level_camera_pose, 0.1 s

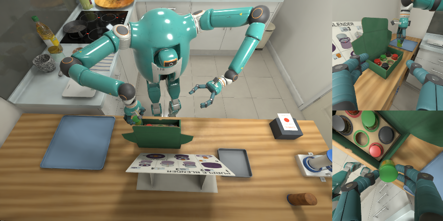R -174 722 406, -1 100 1, -78 0 -63, 33, tips 0 -25 145, 12 24 146, -12 26 146. L 161 664 496, -83 21 -51, -52 -1 85, 84, tips 0 51 145, 12 -50 146, -12 -50 147. Base. Camera 882, -1 85 53, 100 1 0
R457681351499600501422500437033t500500500i500500500m500500500 L540666374417521449448499585084t500500500i500500500m500500500 B500500500

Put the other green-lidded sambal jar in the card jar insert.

R471683351500600501422500438019t500514496i500491497m500488497 Lm500500501
